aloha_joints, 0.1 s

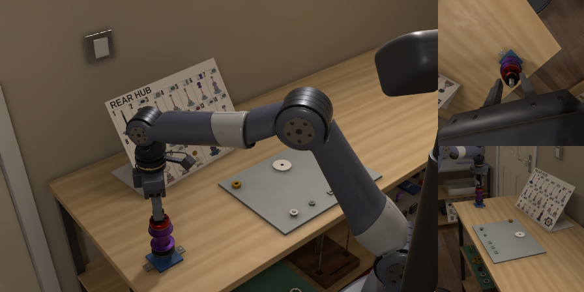R joints -35 42 55 0 84 153, 510 317 162, -1 0 -100, -88 48 1, 38. Torso joints 426. Base. Camera -348 741 938, 69 -49 -54, -60 -80 -4
[-0.610, 0.727, 0.952, 0.008, 1.467, 2.675, 0.35, 0.426, 0.000, 0.000, 0.000]

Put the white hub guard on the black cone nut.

[-0.607, 0.712, 0.907, 0.008, 1.528, 2.664, 0.66, 0.426, 0.000, 0.000, 0.000]
